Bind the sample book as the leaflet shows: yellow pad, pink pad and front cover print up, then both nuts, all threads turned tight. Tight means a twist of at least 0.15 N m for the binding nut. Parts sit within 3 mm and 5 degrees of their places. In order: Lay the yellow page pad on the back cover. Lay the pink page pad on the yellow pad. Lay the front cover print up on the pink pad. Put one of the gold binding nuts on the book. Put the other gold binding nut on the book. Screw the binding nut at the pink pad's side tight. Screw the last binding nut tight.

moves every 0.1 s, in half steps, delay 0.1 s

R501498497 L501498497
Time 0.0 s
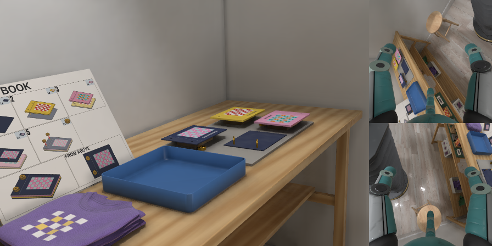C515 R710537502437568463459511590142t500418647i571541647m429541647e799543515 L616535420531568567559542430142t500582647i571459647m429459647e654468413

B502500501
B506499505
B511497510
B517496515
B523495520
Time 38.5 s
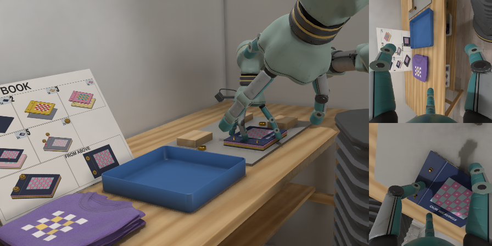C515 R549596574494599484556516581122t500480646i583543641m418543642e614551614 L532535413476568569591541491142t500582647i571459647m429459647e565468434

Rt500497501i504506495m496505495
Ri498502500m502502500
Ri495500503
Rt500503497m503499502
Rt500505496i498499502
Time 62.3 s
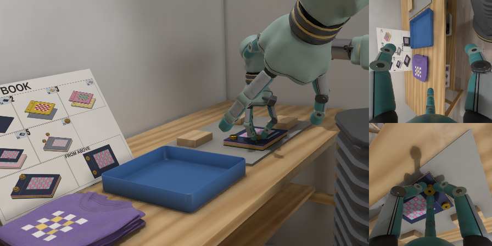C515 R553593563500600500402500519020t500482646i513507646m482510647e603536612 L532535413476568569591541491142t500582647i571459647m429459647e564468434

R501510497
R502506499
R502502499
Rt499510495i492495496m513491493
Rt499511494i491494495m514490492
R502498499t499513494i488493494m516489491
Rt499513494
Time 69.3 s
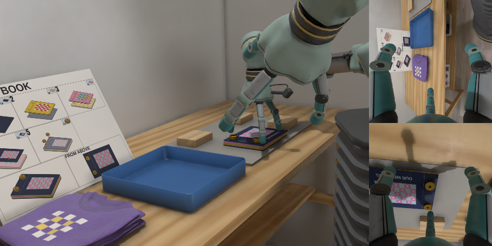C515 R554590563500600500414500449142t500417647i570541647m429541647e602552609 L532535413476568569591541491142t500582647i571459647m429459647e565468434

R502498499501454502500t500511499i491494499m509495499
R502498499501444502500t500507499i491495499m509495499
R502498499500432500500t500506500i491495500m510494500
R502496499500418500500t500505500i490494500m511494500
R502496499500406500500t500505500i489494500m511494500
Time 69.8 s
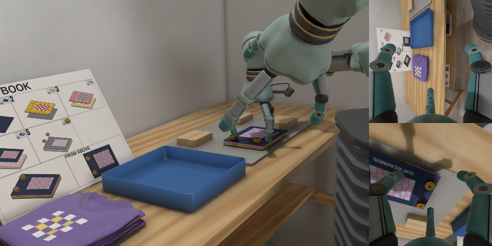C515 R553590563500600500436500423114t500434647i557533647m444532646e602550610 L532535413476568569591541491142t500582647i571459647m429459647e565468434

R502496499500400500500t500506500i490494500m511494500
R502496499500398500500t500507500i490494500m511494500
R502496499500398500500t500508500i490494498m511494497
R502498499500398500500t500509500i490494495m510494493
R502498499500398500500t500509500i490494491m511494488
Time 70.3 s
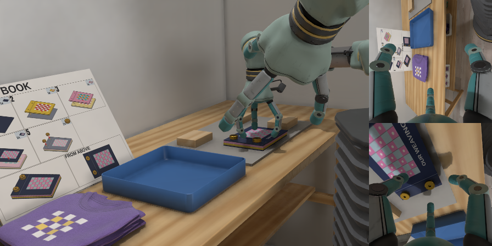C515 R553590563500600500505500400084t500444647i542524646m460523646e603545611 L532535413476568569591541491142t500582647i571459647m429459647e565468434

R502498499500398500500t500509500i488493488m510494489
R502496499500398500500t500512495i490494491m510494493
R502496499501398502500t500512491i491495495m503498497
R502496499501398502500t500512488i497499498m502498499
R502498499500398500500t500512490i497499499m502498499
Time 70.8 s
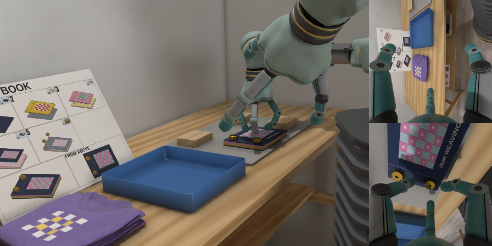C515 R553590563500600500574500432049t500460643i526514634m475515633e604541611 L532535413476568569591541491142t500582647i571459647m429459647e565468434

R502498499500398500500t500509494
R502498499500400500500t500504501i497498499m502499499
R502498499500398500500t500498503i494496497m506497497
R502500499502398499500t500497500i500499500m501500500
R502500499501398502500t500501497i501501501
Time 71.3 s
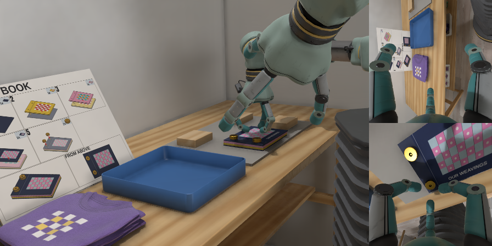C515 R553590563500600500600500503037t500471635i521512632m478513632e604538612 L532535413476568569591541491142t500582647i571459647m429459647e565468434

R501502497501398502500t500504497
R502502499500398500500
R502502499500398500500
R502502499500398500500t500501500
R501502497500398500500
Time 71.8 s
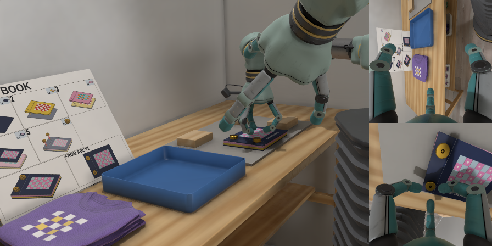C515 R553591563500600500574500567036t500473633i522513633m478513632e604535612 L532535413476568569591541491142t500582647i571459647m429459647e565468434

R503502498500398500500
R501502497500398500500
R502502499500398500500
R502502499500398500500
R502502499500398500500
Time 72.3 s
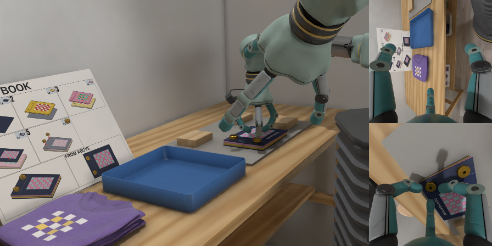C515 R553592563500600500498500600036t500474633i522513633m478513632e604533612 L532535413476568569591541491142t500582647i571459647m429459647e565468434

R502502499500398500500
R502502499500398500500
R501502497500408500500
R502502496500422500500
R503502498501434502500
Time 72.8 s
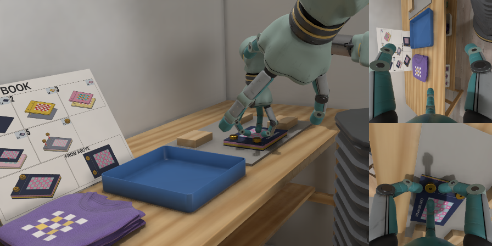C515 R553594564500600500429500571036t500474633i522513633m478513632e604531612 L532535413476568569591541491142t500582647i571459647m429459647e565468434

R502502499501440502500
R502502499500456500500
R502500499500476500500
hold
hold
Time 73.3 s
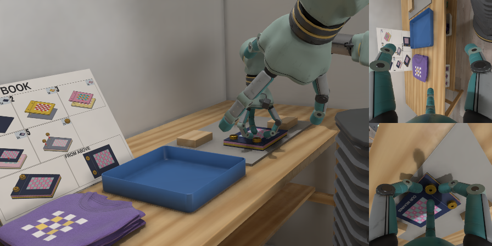C515 R553595563500600500407500537036t500474633i522513633m478513632e604530612 L532535413476568569591541491142t500582647i571459647m429459647e565468434

R502498499
R501512497502500499500
R501524497
R501522497
hold
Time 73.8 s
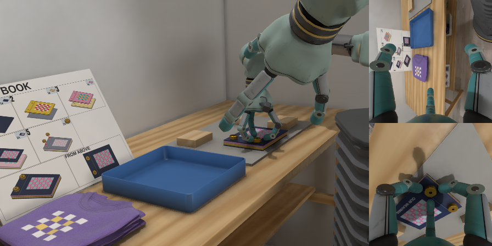C515 R553597563500600500407500537036t500474633i522513633m478513632e604531612 L532535413476568569591541491142t500582647i571459647m429459647e565468434

hold
R503498498
hold
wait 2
Rt500509500i496497500m507496500
R501498497498502501500t500511500m509495500
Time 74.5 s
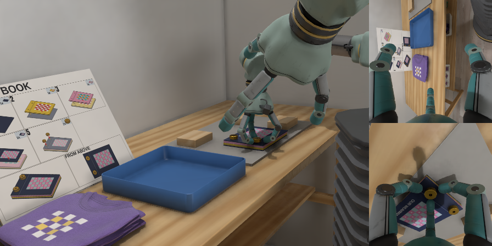C515 R553598563500600501407500537036t500474633i522513633m478513632e603532612 L532535413476568569591541491142t500582647i571459647m429459647e565468434

Rt500507500i496497500m504498500
R502496499498504501500i495497500m504498500
R502496499500506500500t500497500i495497500m499500500
R501498497500510500500t500501498i495497497m505497497
R501498497500522500500t500510493i487493490m514491489
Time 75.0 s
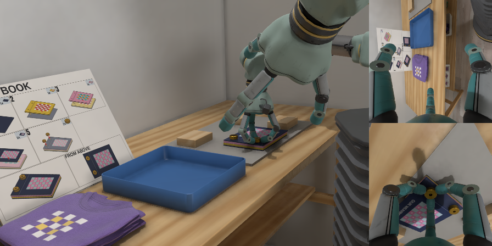C515 R553598563500600500408500538023t500481633i517510633m483510633e604532612 L532535413476568569591542491142t500582647i571459647m429459647e565468434

R502498499500540500500t500512492i486492487m517490487
R502496499500572500500i486492489
R502496499500600500500t500511493i485492489m517490488
R502496499500618500500
R502496499500624500500i485492488m517490487e496510501
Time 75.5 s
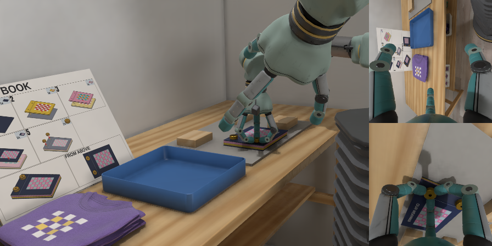C515 R553599563500600500424500564019t500482632i515508631m485509632e604534612 L532535413476568569591541491142t500582647i571459647m429459647e565468434

R503496498500624500500t500513491i483491486m519489485
R503496498500626500500i482490485m520489483
R502496496500626500500t500514490
R501496497500626500500t500514491
R501496497500626500500t500513491i482490486m520489484
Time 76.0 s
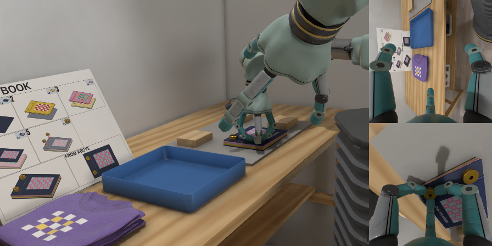C515 R553599563500600500516500599019t500482632i515508631m485509632e604537612 L532535413476568569591541491142t500582647i571459647m429459647e565468434

R501496497500626500500
R503496498500626500500
R503496498500626500500i483491487m519489485
R503496498500624500500
R502496499500626500500
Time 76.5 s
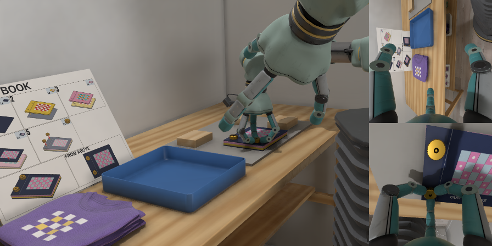C515 R553599563500600499590500544019t500482632i515508631m485509632e604541612 L532535413476568569591541491142t500582647i571459647m429459647e565468434

R501496497500626500500
R501496497502626499500
R501496497500626500500
R502496499500626500500t500512492i484491488m519490485
R503496498500626500500
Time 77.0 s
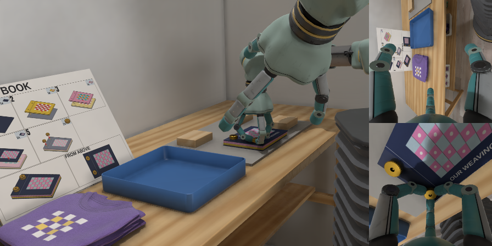C515 R553599563500600500588500452019t500482632i515508631m484509632e604545611 L532535413476568569591541491142t500582647i571459647m429459647e565468434

R502496499500624500500
R503496498500624500500
R502496499500626500500
R502496499500626500500
R501496497500626500500
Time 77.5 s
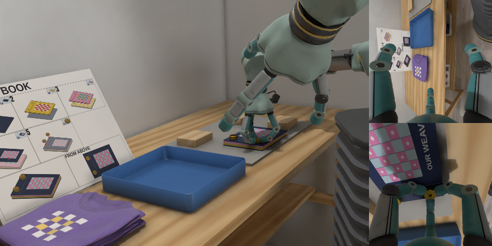C515 R553599563500600500512500401019t500482632i515508631m485509632e604550611 L532535413476568569591541491142t500582647i571459647m429459647e565468434

R502496499500626500500
R503498498500626500500
R503496498500626500500
R502496499500618500500e496520493
R502496499499584498500
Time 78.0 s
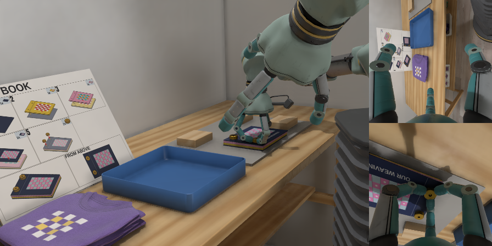C515 R553599563500600500425500433019t500482632i515508632m485509632e604556609 L532535413476568569591541491142t500582647i571459647m429459647e565468434

hold
Rt500510493i486492490m517492487
Rt500508495i490494493m514494490
hold
Rt500506496i492496495m511495493
Rt500502499i497498499m504498498
R501496497501496502500t500499500i501500500m499500500
R501496497501490502500t500498500i502501500m498501500
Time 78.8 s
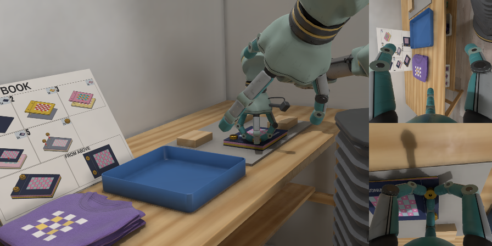C515 R553599563500600500406500465020t500482632i515508632m485509632e604557609 L532535413476568569591541491142t500582647i571459647m429459647e564468434

R502496499500478500500t500497500i503502500m497502500
R502496499500444500500t500496500i503502500m497502500
R502496499500408500500t500495500i504503500m496502500
R503498498500382500500t500497500
R503498498500374500500m498501500
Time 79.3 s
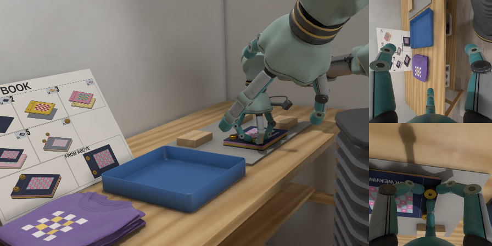C515 R553599563500600500416500446028t500478632i518510632m481511632e604555609 L532535413476568569591541491142t500582647i571459647m429459647e564468434

R503498498500372500500
R501496497500372500500
R502496499500372500500
R502496499501372502500
R502498499501372502500
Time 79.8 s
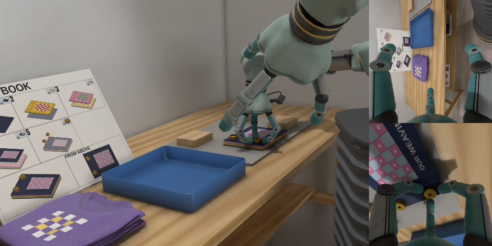C515 R553599563500600500496500400033t500475632i521512632m479512632e604549611 L532535413476568569591541491142t500582647i571459647m429459647e564468434

R502498499501372502500
R502496499500372500500
R503496498500372500500
R501496497500372500500
R501498497500372500500
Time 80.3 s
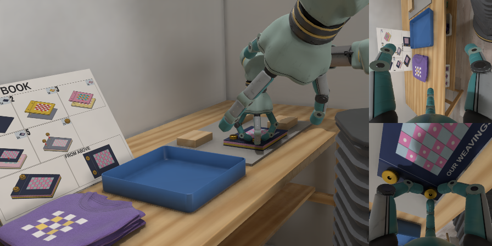C515 R553599563500600500586500449033t500475632i521512632m479512632e604544611 L532535413476568569591541491142t500582647i571459647m429459647e564468434

R502496499500372500500
R502496499500372500500
R502496499501372502500
R502498499501370502500
R503498498500370500500
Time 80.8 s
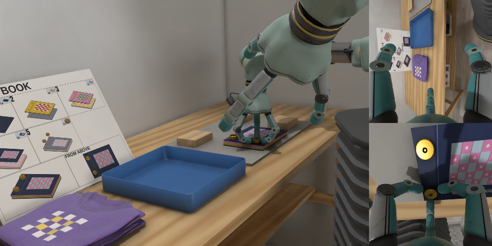C515 R553599563500600500594500533033t500475632i521512632m479512632e604540612 L532535413476568569591541491142t500582647i571459647m429459647e564468434

R503498498500372500500
R502496499500372500500
R502496499500372500500
R502496499500372500500
R501496497500372500500
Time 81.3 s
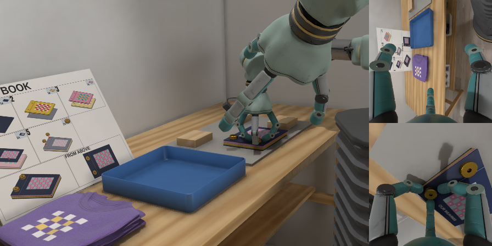C515 R553599563500600500525500597033t500475632i521512632m479512632e604537612 L532535413476568569591541491142t500582647i571459647m429459647e564468434

R501498497500372500500
R501498497500372500500
R502498499500372500500
R503496498500378500500
R502496499501414502500
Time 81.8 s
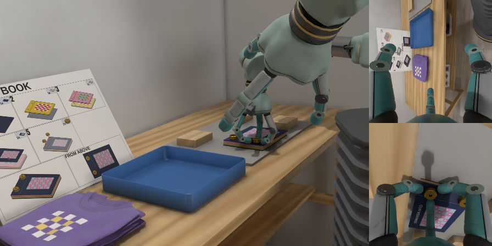C515 R553599563500600500427500568033t500475632i521512632m479512632e604533612 L532535413476568569591541491142t500582647i571459647m429459647e564468434

R502496499500456500500
hold
R502498499500498500500
hold
Rt500505500i497498500m503498500
Ri496498500m504498500
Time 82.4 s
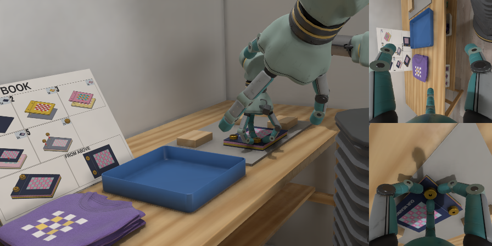C515 R553599563500600500407500536033t500475632i521512632m479512632e604532612 L532535413476568569591541491142t500582647i571459647m429459647e564468434

R502496496501502502500t500505500m504498500
R502496496501504502500t500503500i496498500m504498500
R501496497500504500500t500503500i496498500m504498500
R502498499500506500500i496498501m500500499
R502498499500510500500t500502499i496497498m505497497
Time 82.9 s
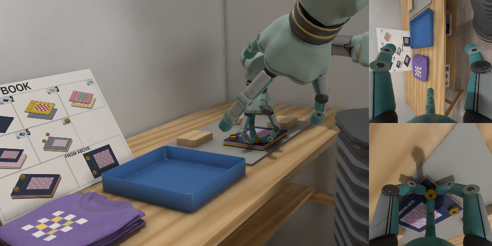C515 R553599563499600500407499538023t500481632i517510632m482510633e604532612 L532535413476568569591541491142t500582647i571459647m429459647e564468434

R502498499500522500500t500509494i487492490m515491489
R502498499500540500500t500512491i483490484m519489485
R502498499500572500500t500511492i484491487m517490487
R502496496500600500500t500510493i484492488m515490488
R502496496500618500500i484494489m514490490e496508498
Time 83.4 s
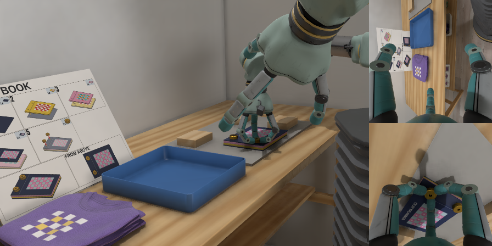C515 R553599563500600500419500558019t500483631i516507632m485510632e604533612 L532535413476568569591541491142t500582647i571459647m429459647e564468434

R502496496500624500500i483493488m514489489
R502496496500624500500t500512492i482493486m516488487
R503496498500626500500t500513491i480492484m517487485
R502496499501626502500m518487485
R502496499501626502500
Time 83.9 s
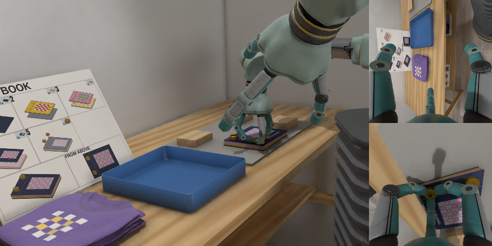C515 R553599563500600500497500600019t500483631i516507632m485510632e604536612 L532535413476568569591541491142t500582647i571459647m429459647e565468434

R502496499500626500500i480492485m517487486
R502496499500626500500t500512491
R502496499500626500500
R501496497501626502500
R501496497501626502500t500512492i481493486m516487487
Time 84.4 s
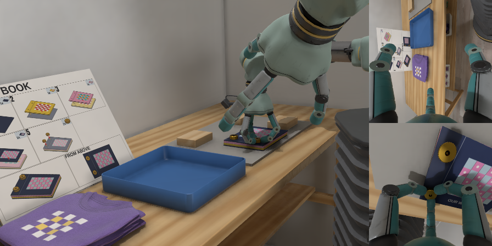C515 R553599563500600500580500560019t500483631i516507632m485510632e604540612 L532535413476568569591541491142t500582647i571459647m429459647e565468434

R501496497500626500500
R502496496498626501500
R503496498500626500500i481494486m515487487
R503496498500624500500
R502496499500624500500
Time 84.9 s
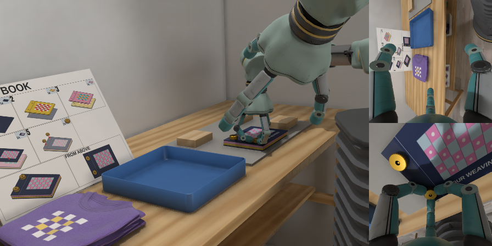C515 R553599563500600500595500469019t500483632i515507632m485510632e604544612 L532535413476568569591541491142t500582647i571459647m429459647e565468434

R501496497500626500500
R501498497500626500500
R502498499500626500500
R502496499500626500500
R502496499500626500500
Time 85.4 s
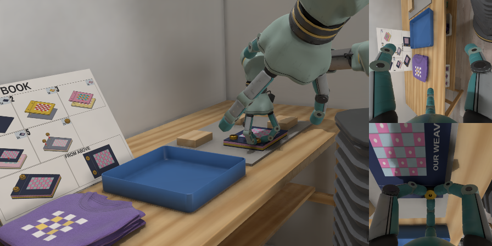C515 R553599563500600500530500405019t500483632i515508631m485510632e604549611 L532535413476568569591541491142t500582647i571459647m429459647e565468434

R502496499500626500500t500511492m515487488
R502498499500626500500e496522493
R503498498500626500500
R502496499500626500500
R502496499500618500500
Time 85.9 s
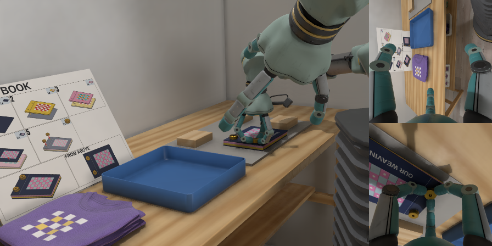C515 R553599563500600500447500415019t500483632i515508631m485509632e604554610 L532535413476568569591541491142t500582647i571459647m429459647e564468434

R502498499500582500500
R502498499500542500500
Rt500510493i484495489m512488490
Rt500507495i487497492m509490493
hold
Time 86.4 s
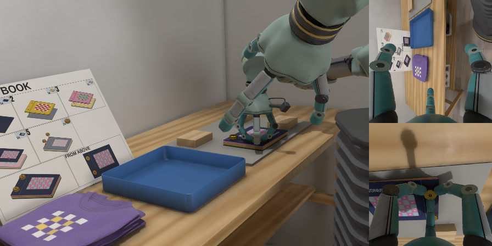C515 R553599563500600500406500465019t500483632i515508631m484509632e604557609 L532535413476568569591541491142t500582647i571459647m429459647e564468434

Rt500506496i490497494m508493495
Rt500502499i497498498m503498498
R502496499500496500500t500499500i501499500m500501500
R502496499500490500500t500498500i502500500m499502500
R502496499500478500500t500497500i503501500m498502500
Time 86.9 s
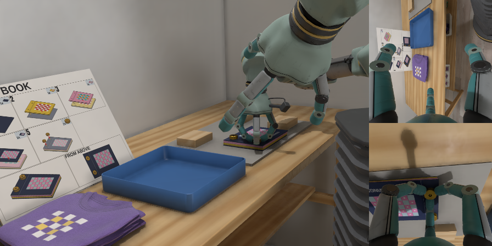C515 R553599563500600500407500464021t500482632i515509632m483509632e604557609 L532535413476568569591541491142t500582647i571459647m429459647e564468434

R503496498500444500500t500496500i504502500m497502500
R503496498501408502500t500495500i505503500m496503500
R502496499501382502500m497502500
R502498499500374500500t500498501
R502498499500372500500
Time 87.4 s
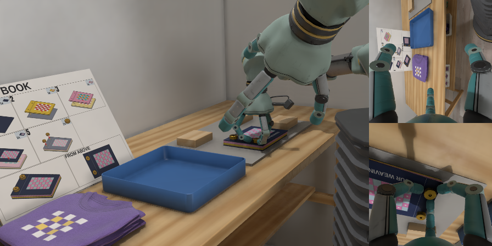C515 R553599563499600500434500425032t500476632i520512632m479512633e604554610 L532535413476568569591541491142t500582647i571459647m429459647e564468434

R501498497500372500500
R501496497500372500500i500500501
R502496499502372499500
R503496498502372499500
R503498498501372502500
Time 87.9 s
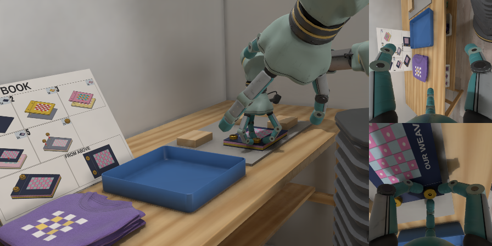C515 R553599563500600500525500403034t500475633i521513633m478512633e604548611 L532535413476568569591541491142t500582647i571459647m429459647e564468434

R502496499500372500500
R502496499500372500500
R502496499500372500500
R502498499500372500500
R502498499501372502500
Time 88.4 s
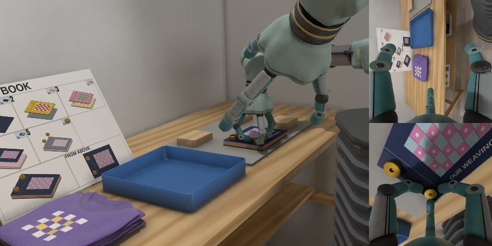C515 R553599563500600500594500466034t500475633i521513633m478512633e604544611 L532535413476568569591541491142t500582647i571459647m429459647e564468434

R501498497501372502500
R503496498500372500500
R502496499502372499500
R502496499502372499500
R501498497500370500500
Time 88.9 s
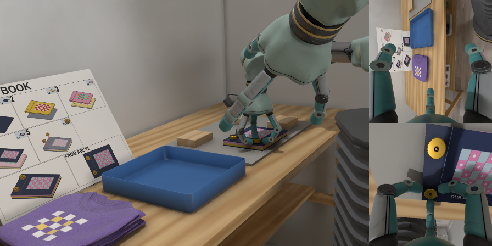C515 R553599563500600500581500559034t500475633i521513633m478512633e604540612 L532535413476568569591541491142t500582647i571459647m429459647e564468434

R501496497500370500500
R502496499500372500500
R502496499500372500500
R502498499500372500500
R503498498500372500500
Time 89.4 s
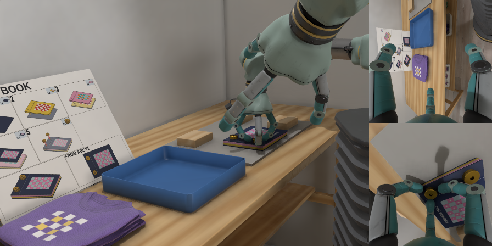C515 R553599563500600500496500600034t500475633i521513633m478512633e604536612 L532535413476568569591541491142t500582647i571459647m429459647e564468434

R502498499500372500500
R502496499500372500500
R502496499500378500500
R501496497501414502500
hold
